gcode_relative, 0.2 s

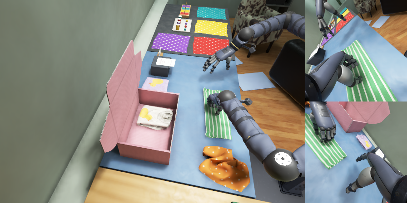R 485 -291 903, 0 0 -100, 91 42 0, 96, tips 15 -7 125, 21 101 125, 4 136 116, -15 132 110, -33 114 94. L 488 -55 817, 0 -1 -100, -6 100 -1, 36, tips 15 -21 124, 21 -72 125, 4 -73 125, -13 -73 122, -27 -75 110. Base. Camera 688 649 1588, 14 -66 -73, -98 -19 -1

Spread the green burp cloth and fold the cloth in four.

T2 G91 G1 X-0.2 Y0.8 Z-2.3
